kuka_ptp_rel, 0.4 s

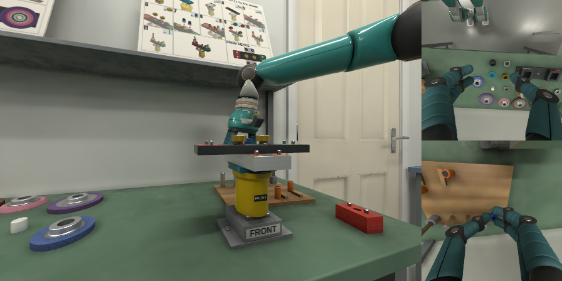R joints 119 76 -88 101 103 -76 -39, 542 -227 94, 11 9 -99, 3 99 10, 2, tips 0 -10 145, 12 9 146, -12 10 146. L joints 144 90 -82 131 129 -96 -19, 320 210 233, 0 -1 -100, 4 100 -1, 64, tips 0 41 145, 12 -40 147, -12 -40 147. Torso joints 407. Base. Head -18 0. Camera 185 -28 158, 95 -31 0, -31 -95 0

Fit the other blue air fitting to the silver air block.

R: PTP_REL {A1 9.95, A2 -0.60, A3 1.79, A4 7.20, A5 5.10, A6 -6.65, A7 29.28}
R: GRIP(0.0)
L: PTP_REL {A1 -0.21, A2 -0.12, A3 -0.14, A4 0.02, A5 -0.16, A6 0.18, A7 -0.02}
SET_torso({t1 0.9})
